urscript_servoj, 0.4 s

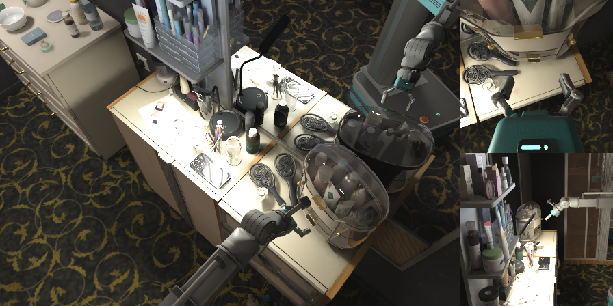R joints -64 110 103 -17 -46 24, 448 727 191, 49 53 -69, 73 -68 0, 70. Torso joints 623. Camera 400 340 1125, -19 49 -85, 95 29 -4
servoj([-1.1205, 0.110, 0.103, -0.3002, -0.8050, 0.4213])
rq_move(2)
set_torso([0.623])

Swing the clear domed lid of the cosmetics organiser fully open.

servoj([-1.1226, 0.108, 0.101, -0.3135, -0.7887, 0.4312])
set_torso([0.589])
